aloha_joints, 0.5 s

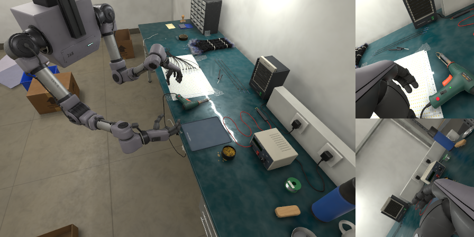R joints 25 -1 80 78 -61 23, 618 -20 926, -10 99 3, 99 11 -8, 72, tips 15 4 124, 24 90 126, 5 91 125, -11 40 66, -27 38 59. L joints 11 -9 118 -34 -104 49, 445 296 879, 6 -16 -99, -46 -88 12, 58, tips 15 -10 124, 24 -83 125, 5 -83 125, -14 -83 122, -36 -83 109. Torso joints 400. Base. Camera 968 -539 1603, -35 59 -73, 86 51 0
[0.186, -0.165, 2.062, -0.597, -1.821, 0.862, 0.60, 0.015, -0.010, 0.124, 0.024, -0.083, 0.125, 0.005, -0.083, 0.125, -0.014, -0.083, 0.122, -0.036, -0.083, 0.109, 0.432, -0.024, 1.403, 1.362, -1.058, 0.402, 0.75, 0.015, 0.004, 0.124, 0.024, 0.090, 0.126, 0.005, 0.091, 0.125, -0.011, 0.040, 0.066, -0.027, 0.038, 0.059, 0.400, 0.000, 0.000, 0.000]

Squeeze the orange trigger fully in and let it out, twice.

[0.190, -0.174, 2.085, -0.609, -1.845, 0.842, 0.61, 0.015, -0.011, 0.124, 0.024, -0.083, 0.125, 0.005, -0.083, 0.125, -0.014, -0.084, 0.122, -0.036, -0.083, 0.109, 0.432, -0.024, 1.404, 1.361, -1.057, 0.403, 0.75, 0.015, 0.003, 0.124, 0.025, 0.090, 0.126, 0.005, 0.091, 0.125, -0.011, 0.040, 0.066, -0.027, 0.037, 0.058, 0.400, 0.000, 0.000, 0.000]
